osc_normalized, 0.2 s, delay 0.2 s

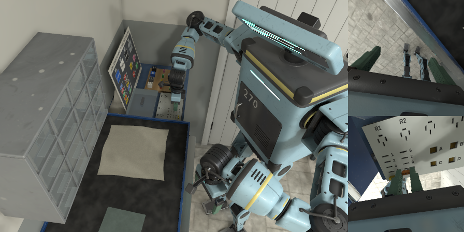R 252 -382 59, -1 0 -100, -50 -86 0, 18. L 415 207 251, 0 0 -100, 0 -100 0, 110. Base. Camera 727 544 1098, -31 -61 -73, -91 41 5

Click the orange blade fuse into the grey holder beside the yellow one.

[0.019, 0.046, -0.027, 0.000, 0.000, 0.000, 1.00, 0.000, 0.000, 0.000, 0.000, 0.000, 0.000, -1.00, 0.000, 0.000, 0.000]
